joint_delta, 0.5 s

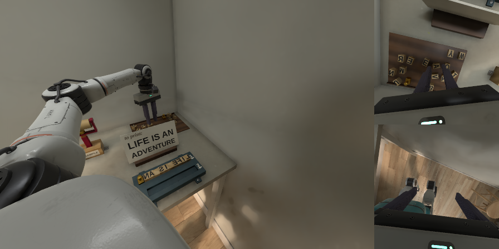R joints 135 51 -94 129 -49 96 -101, 273 -182 226, 0 0 -100, 0 -100 0, 128. L joints 108 79 -103 66 -88 96 84, 412 627 82, -1 -1 -100, -99 -13 1, 34. Torso joints 247. Base. Head 45 34. Camera 132 63 455, 58 59 -56, 71 -70 0

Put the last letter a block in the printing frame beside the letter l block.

R500499500500500500500500 L492504498503500485509500 B500500500 E499500
